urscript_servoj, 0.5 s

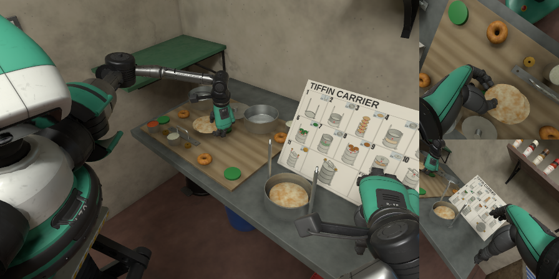R joints 84 7 -37 48 88 -75 -50, 651 38 278, 8 38 -92, 20 90 39, 96, tips 15 -12 123, 21 106 124, 4 106 125, -13 107 122, -28 104 102. L joints 95 102 -100 99 82 -82 -56, 288 598 67, -40 58 -71, -40 58 71, 31, tips 15 -24 124, 24 -69 125, 6 -70 125, -10 -40 66, -21 -39 60. Torso joints 235. Base. Camera 483 -313 706, -19 78 -60, 98 16 -10
servoj([1.4625, 0.1206, -0.6472, 0.8406, 1.5375, -1.3088, -0.8741]) # right
rq_move(0) # right
set_thumb([0.015, -0.012, 0.123]) # right
set_index([0.021, 0.106, 0.124]) # right
set_middle([0.004, 0.106, 0.125]) # right
set_ring([-0.013, 0.107, 0.122]) # right
set_little([-0.028, 0.104, 0.102]) # right
servoj([1.6543, 1.7751, -1.7367, 1.7360, 1.4280, -1.4323, -0.9792]) # left
rq_move(173) # left
set_thumb([0.015, -0.024, 0.124]) # left
set_index([0.024, -0.069, 0.125]) # left
set_middle([0.006, -0.070, 0.125]) # left
set_ring([-0.010, -0.040, 0.066]) # left
set_little([-0.021, -0.039, 0.060]) # left
set_torso([0.235])
set_base([0.000, 0.000, 0.0000])

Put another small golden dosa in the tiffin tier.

servoj([1.4627, 0.1204, -0.6471, 0.8394, 1.5378, -1.3090, -0.8749]) # right
servoj([1.6256, 1.7815, -1.7550, 1.7035, 1.4314, -1.3790, -1.0130]) # left
rq_move(172) # left
set_index([0.023, -0.070, 0.126]) # left
set_base([0.000, 0.000, 0.0003])
